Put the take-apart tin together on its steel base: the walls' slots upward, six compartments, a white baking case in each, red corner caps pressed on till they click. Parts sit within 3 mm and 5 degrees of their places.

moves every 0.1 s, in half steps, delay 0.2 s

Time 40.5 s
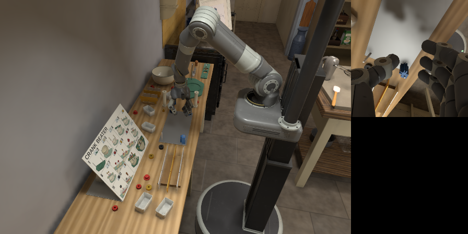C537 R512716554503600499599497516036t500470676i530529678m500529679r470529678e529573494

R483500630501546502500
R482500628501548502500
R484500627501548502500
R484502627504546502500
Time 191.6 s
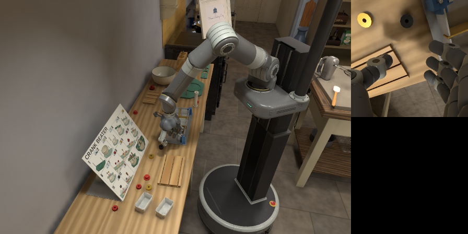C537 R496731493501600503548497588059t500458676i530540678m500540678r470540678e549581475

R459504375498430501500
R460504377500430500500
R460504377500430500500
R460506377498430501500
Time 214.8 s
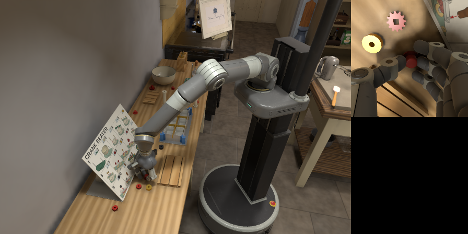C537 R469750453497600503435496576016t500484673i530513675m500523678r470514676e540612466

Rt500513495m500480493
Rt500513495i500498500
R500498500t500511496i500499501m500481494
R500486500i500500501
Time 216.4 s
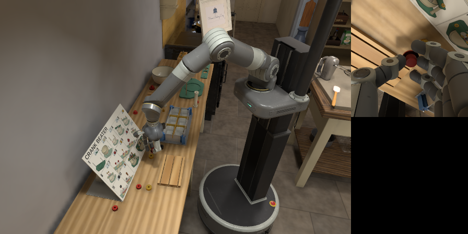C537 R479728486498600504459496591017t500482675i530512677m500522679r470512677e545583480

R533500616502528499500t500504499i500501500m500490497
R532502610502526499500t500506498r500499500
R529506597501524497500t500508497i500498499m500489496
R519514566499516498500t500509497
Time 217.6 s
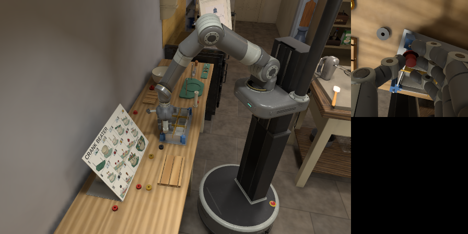C537 R491731524499600504490496599016t500481675i530511676m500521679r470512676e538578498

R476504496r500500501
R478504495
R486504497
R495508499
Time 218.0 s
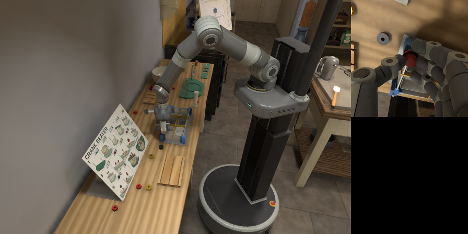C537 R486732523499600504490496599016t500481675i530511676m500521679r470512676e537581497

R499510498t500505498i500501500m500490497
R502510499r500501500
R502512499
R500516500
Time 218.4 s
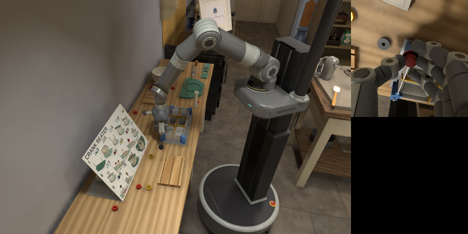C537 R485733523499600504490496599017t500481675i530512676m500521679r470512677e536583496

R500518500
R500522500
R499528498t500507498i500499500m500489497r500499500
R499530498t500510497i500498500m500490498r500498499
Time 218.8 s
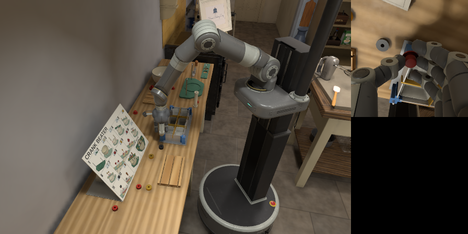C537 R485736523499600504490496599016t500482675i530512676m500521678r470513677e535584497

R499530498t500513495i500496499m500488498r500496498
R500528500t500510497i500497499m500491499r500497499
R498518501499500498500t500503499i500501500m500496500r500500501
R498506501t500498500i500503500m500499500r500503501
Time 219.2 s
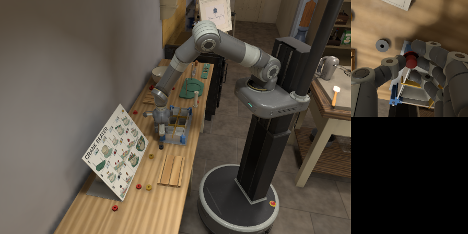C537 R485736523499600505491495599016t500483674i530510676m500523677r470511676e535585496

R499498503i500503501
R499492503t500499500m500499500
R498488501
R500486500
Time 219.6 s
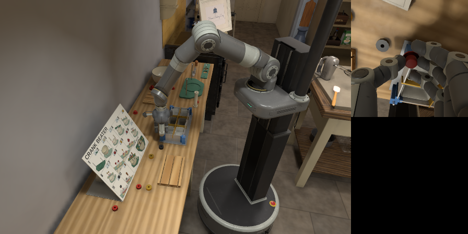C537 R485736523499600505491495599019t500481674i530512676m500523678r470512677e535584496

hold
Rt500501500i500503500m500499500r500503500
Rt500499501i500505501m500498500r500505501
Ri500505501m500496500
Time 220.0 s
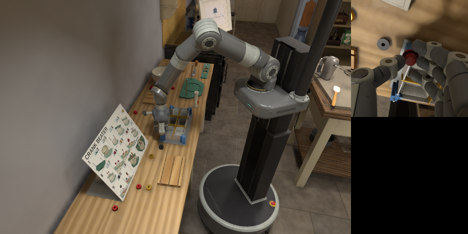C537 R485734523499600504490496599018t500481674i530512677m500522678r470513677e536583496

Ri500504501m500497500
Rt500499501r500502501
Rm500498500
Rm500497500
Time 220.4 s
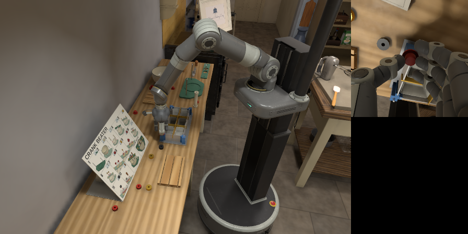C537 R485734523499600504490496599018t500479676i530518678m500520678r470518678e536583496

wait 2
R500488500t500492500i500509500m500506500r500509500
R496476505500498500500t500491500m500508500
R484476524500488500500
R470486547500476500500
R452498574500464500500
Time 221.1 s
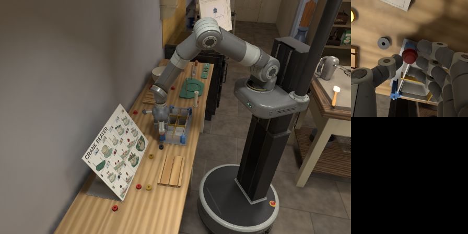C537 R484730524499600504488496599028t500473676i530525678m500525678r470525678e537581498

R439504591500456500500
R432504600500452500500
R430504601500450500500
R432504600500450500500
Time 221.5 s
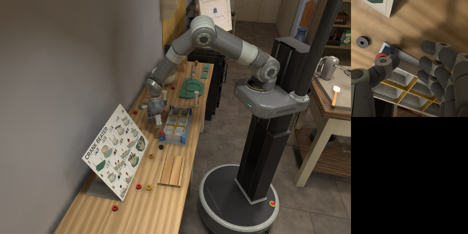C537 R473730541498600504460495592034t500470676i530527678m500528678r470527678e530585514

R432504600500450500500
R432506600499450503500
R432508600499452503500
R434514599501452502500
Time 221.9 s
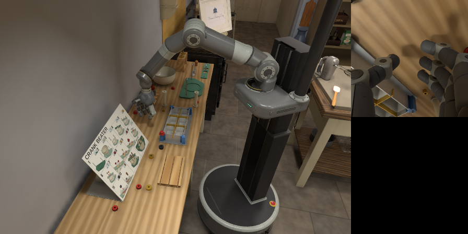C537 R458731563498600503428496570034t500470676i530527678m500528678r470527678e524596533

R435520593501454502500
R446528577499460503500
R457532564499468503500
R464532552501474502500
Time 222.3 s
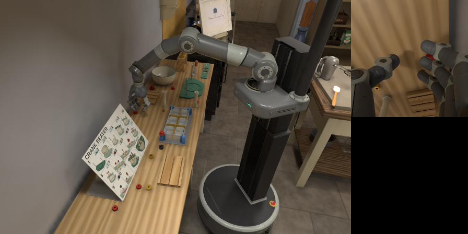C537 R444734585497600502408496540034t500470676i530527678m500528678r470527678e522614550

R471526537501482502500
R480520521499488503500
R490510511
R497502502501498502500
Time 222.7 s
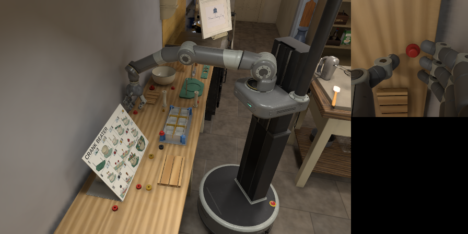C537 R437741595497600501403496523034t500470676i530527678m500528678r470527678e522633558

hold
hold
R498518497
R499536494
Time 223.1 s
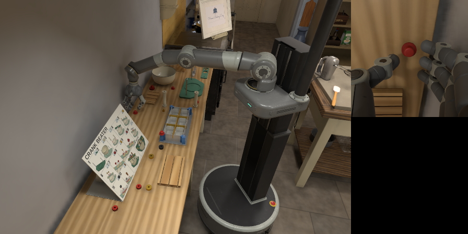C537 R436741596496600501402496521034t500470676i530527678m500528678r470527678e522634558

R500542496
R499534498
R500520500
hold
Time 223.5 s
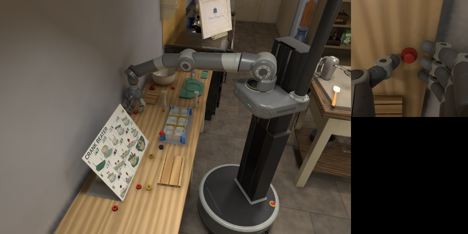C537 R436748595496600501402496521034t500470676i530527678m500528678r470527678e523643558

R500504500
Rt500504500i500497500m500495499r500496500
R501502502t500511500i500489500m500488499r500489500
Rt500505499i500498500m500497499r500497499
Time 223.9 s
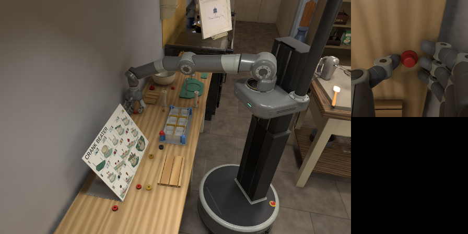C537 R436750595496600501402496521034t500471676i530527678m500528678r470527678e523644558

Rt500513496i500494498m500493498r500494498
Rt500521492i500490497m500489497r500489497
Rt500522492i500488497m500487497r500488497
Rt500517493m500486496
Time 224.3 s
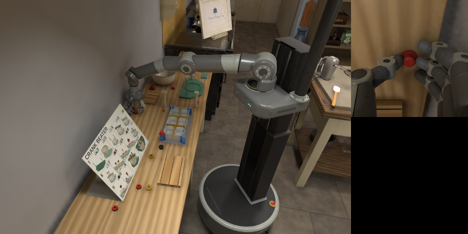C537 R436750595496600501402496521018t500479674i530520677m500521677r470520677e523644559

Rt500515494i500494498m500481494r500494498
Rm500479493
R500502500t500513495i500498500r500498500
Rt500512495
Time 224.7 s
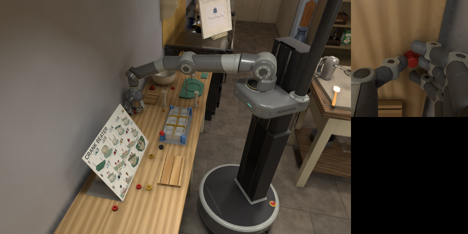C537 R436750595495600501402495521015t500485673i530509674m500524679r470509674e523643559

R500500500t500511496i500501501m500480494r500501501
R500486500t500510497
R500464500t500509497m500482495
R500428500t500508497i500501501m500484495r500501501
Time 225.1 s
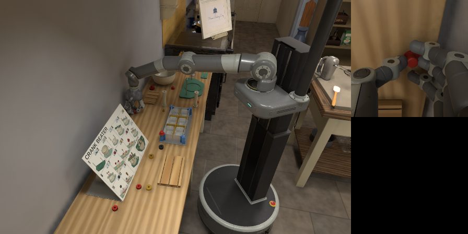C537 R436750595495600501402495521015t500485674i530508674m500524679r470508675e523642558

R502400499t500507497i500502501m500485495r500502501
R502382499t500505498i500503501m500486495r500503501
R507380500t500504499i500503501m500487496r500503501
R531402505499496498500t500503499r500503501
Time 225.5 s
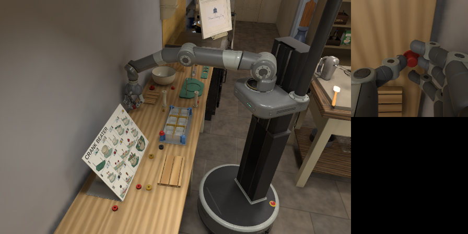C537 R436733595495600501402495521016t500484674i530510675m500523679r470509675e522622557

R560432506499492498500i500502501m500486496
R585466509499490498500t500505498e531396490
R599488512501488497500e536408494
R611500512501486497500
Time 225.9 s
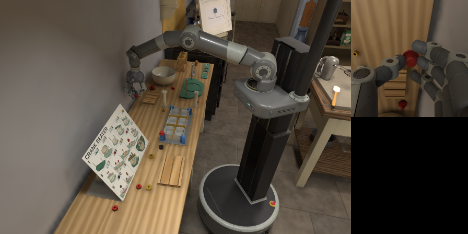C537 R445714596495600501402495517016t500482675i530513676m500521679r470512676e528597555

R619500511499486498500
R626500514499486498500
R626500514499484498500
R620508513499484498500
